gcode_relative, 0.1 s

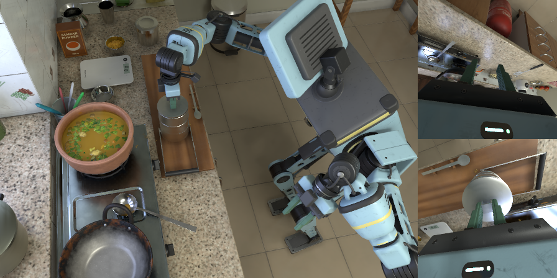R 589 -234 1000, 0 1 -100, 16 99 1, 21. L 411 342 1089, 56 11 -82, -18 98 0, 44. Base. Camera 820 700 2157, -21 -53 -82, -94 34 3

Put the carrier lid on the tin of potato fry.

T1 G91 G1 X0.0 Y0.3 Z-2.4 A0.0 B0.0 C0.0 S0.0
